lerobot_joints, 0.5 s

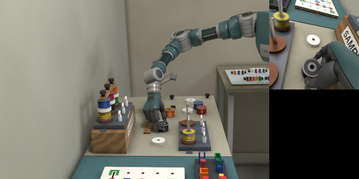R joints 70 50 -93 84 108 -36 -14, 570 -123 30, -21 27 -94, 78 62 0, 30, tips 15 15 125, 15 77 126, 6 44 74, -10 40 66, -21 39 59. Torso joints 699. Base. Camera 1220 1091 620, -38 -87 -30, -91 42 -6
{"j1.pos": 70.2, "j2.pos": 49.8, "j3.pos": -92.9, "j4.pos": 84.1, "j5.pos": 107.6, "j6.pos": -36.0, "j7.pos": -13.6, "grip.pos": 31, "thumb_x.pos": 14.8, "thumb_y.pos": 15.3, "thumb_z.pos": 124.5, "index_x.pos": 14.6, "index_y.pos": 76.5, "index_z.pos": 125.8, "middle_x.pos": 6.3, "middle_y.pos": 43.6, "middle_z.pos": 74.4, "ring_x.pos": -10.1, "ring_y.pos": 40.3, "ring_z.pos": 65.8, "little_x.pos": -21.3, "little_y.pos": 39.4, "little_z.pos": 59.4, "t1.pos": 699.1, "forward.pos": 0.0, "left.pos": 0.0, "turn_left.pos": 0.0}

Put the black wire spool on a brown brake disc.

{"j1.pos": 70.2, "j2.pos": 49.8, "j3.pos": -92.9, "j4.pos": 84.2, "j5.pos": 107.6, "j6.pos": -36.0, "j7.pos": -13.6, "grip.pos": 13, "thumb_x.pos": 15.9, "thumb_y.pos": 29.0, "thumb_z.pos": 122.5, "index_x.pos": 16.7, "index_y.pos": 62.1, "index_z.pos": 122.8, "middle_x.pos": 6.3, "middle_y.pos": 43.5, "middle_z.pos": 71.4, "ring_x.pos": -10.1, "ring_y.pos": 40.3, "ring_z.pos": 62.8, "little_x.pos": -21.3, "little_y.pos": 39.4, "little_z.pos": 57.4, "t1.pos": 699.1, "forward.pos": 0.0, "left.pos": -0.2, "turn_left.pos": 0.0}
